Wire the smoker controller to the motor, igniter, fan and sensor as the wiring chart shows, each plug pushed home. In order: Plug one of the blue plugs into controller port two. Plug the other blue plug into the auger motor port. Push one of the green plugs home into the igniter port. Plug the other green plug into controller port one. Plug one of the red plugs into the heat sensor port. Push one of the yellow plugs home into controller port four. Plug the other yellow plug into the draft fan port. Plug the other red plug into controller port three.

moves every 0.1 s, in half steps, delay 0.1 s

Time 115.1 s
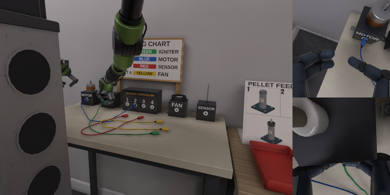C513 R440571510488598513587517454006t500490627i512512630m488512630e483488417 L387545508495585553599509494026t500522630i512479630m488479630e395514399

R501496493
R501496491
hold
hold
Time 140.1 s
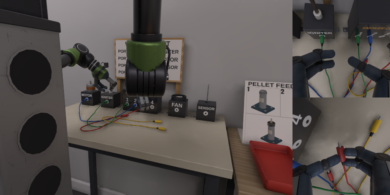C513 R497566471510599503532500405005t500490626i512512630m488511630e500513366 L450546490525585546590497456025t500521630i512480631m488480631e396514390

R560420477521482493500
R584446467527476491500
R598466464532472489500
R604480463533470486500
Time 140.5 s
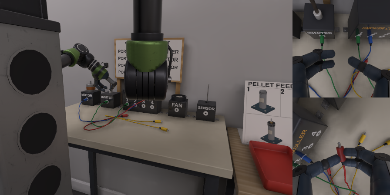C513 R507553468513598516541509409005t500490626i512512630m488511630e501514360 L450546490525585546590497456025t500521630i512480631m488480631e396514390

R608488464533470486500
R616496460531468487500
R622504460530466488500
R628514458525464487500
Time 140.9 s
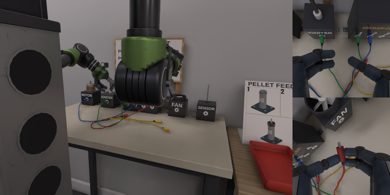C513 R525551462514592536558522421005t500490626i512512630m488511630e499514349 L450546490525585546590497456025t500521630i512480631m488480631e396514390

R628522460520464490500
R628530460513464490500
R626540460508464492500
R623546462503466492500
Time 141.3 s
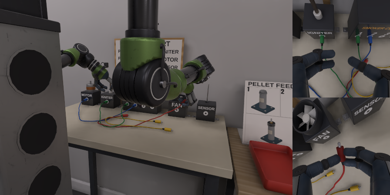C513 R547555456510587548574526438004t500490626i512512630m488511630e498514351 L450546490525585546590497456025t500521630i512480631m488480631e396514390

R617546464501468493500
R600538469500474494500
R578530474500480496500
R547518483498488496500
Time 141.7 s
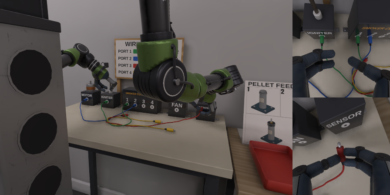C513 R565563451505586551584524452004t500490626i512512630m488511630e508514360 L450546490525585546590497456025t500521630i512480631m488480631e396514390

hold
hold
hold
hold
